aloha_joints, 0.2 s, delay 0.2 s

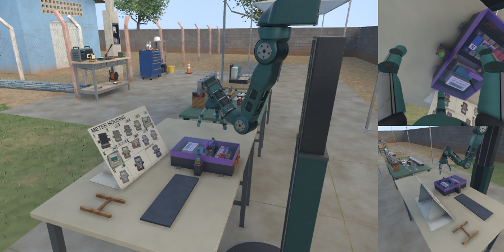R joints 24 10 123 -39 -109 -136, 362 -201 173, 0 -1 -100, -1 100 -1, 148, tips 0 -84 152, 73 42 152, -73 42 153. Torso joints 795. Base. Camera 7 1110 646, 34 -88 -34, -93 -36 0
[0.425, 0.176, 2.147, -0.673, -1.897, -2.368, 1.00, 0.000, -0.084, 0.152, 0.073, 0.042, 0.152, -0.073, 0.042, 0.153, 0.795, 0.000, 0.000, 0.000]

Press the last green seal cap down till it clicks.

done
